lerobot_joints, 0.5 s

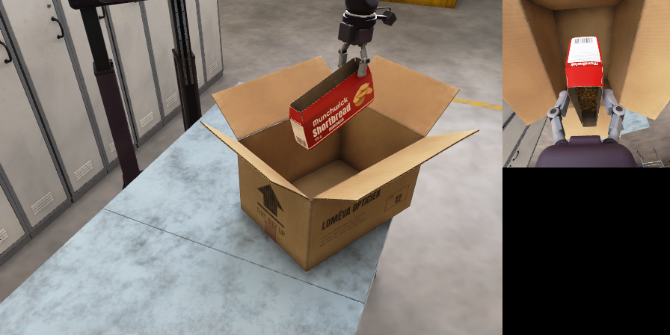R joints -25 205 230 -3 -90 100, 880 383 1261, 2 -5 -100, 96 27 1, 48. Torso joints 956. Camera 1661 -111 1687, -75 24 -61, 33 94 -3
{"j1.pos": -25.5, "j2.pos": 204.6, "j3.pos": 229.5, "j4.pos": -3.4, "j5.pos": -90.0, "j6.pos": 99.6, "grip.pos": 69, "t1.pos": 955.7}

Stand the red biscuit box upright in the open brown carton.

{"j1.pos": -25.5, "j2.pos": 204.9, "j3.pos": 229.8, "j4.pos": -3.6, "j5.pos": -90.0, "j6.pos": 99.6, "grip.pos": 55, "t1.pos": 905.3}
